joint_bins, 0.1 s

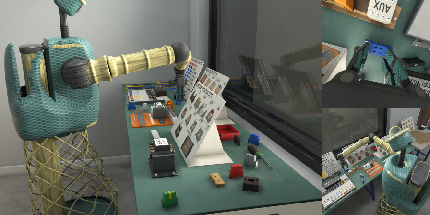R joints 100 13 69 83 103 73 -98, 796 101 44, 0 0 -100, 27 96 0, 43. Torso joints 621. Base. Camera -171 -1756 565, 39 88 -27, 91 -41 -3

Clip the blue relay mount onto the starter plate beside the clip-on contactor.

128 128 128 128 128 128 128 72 128 128 128 128
